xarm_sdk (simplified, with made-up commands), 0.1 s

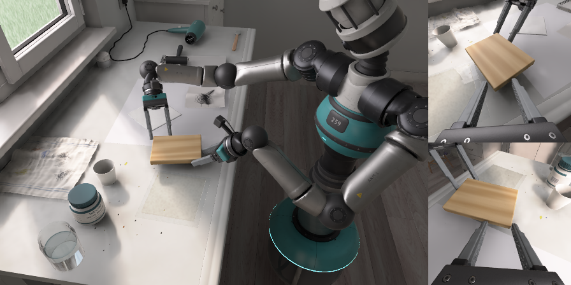R 462 -382 46, 24 72 -65, 95 -32 0, 52. L 402 -215 48, 35 -66 -66, -89 -46 0, 52. Camera 753 412 756, -40 -63 -67, -84 54 0
right.set_servo_cartesian([461.7, -381.9, 45.6, -179.9, -49.4, 71.4])
right.set_gripper_position(549)
left.set_servo_cartesian([402.0, -214.8, 47.5, -179.6, -48.4, -63.0])
left.set_gripper_position(551)

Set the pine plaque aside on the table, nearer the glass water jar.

right.set_servo_cartesian([479.7, -342.5, 53.5, -179.3, -50.0, 70.9])
right.set_gripper_position(528)
left.set_servo_cartesian([425.1, -184.2, 59.4, -179.4, -49.5, -64.6])
left.set_gripper_position(531)
